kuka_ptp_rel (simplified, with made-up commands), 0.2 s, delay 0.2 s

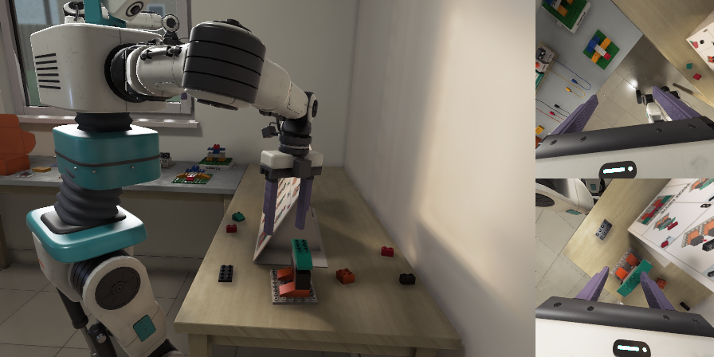R joints 85 106 -99 131 -94 81 129, 245 -424 148, -5 5 -100, 97 -24 -6, 73. L joints -27 132 36 95 127 -89 27, 436 339 396, 0 0 -100, 0 -100 0, 128. Torso joints 387. Base. Camera -270 -864 445, 69 67 -27, 70 -72 3

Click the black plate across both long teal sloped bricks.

R: PTP_REL {A1 -4.14, A2 -2.70, A3 -3.04, A4 2.91, A5 -3.33, A6 -4.53, A7 -12.14}
R: GRIP(85.5)
L: PTP_REL {A1 -0.06, A2 0.03, A3 0.00, A4 -0.06, A5 0.01, A6 0.01, A7 -0.04}
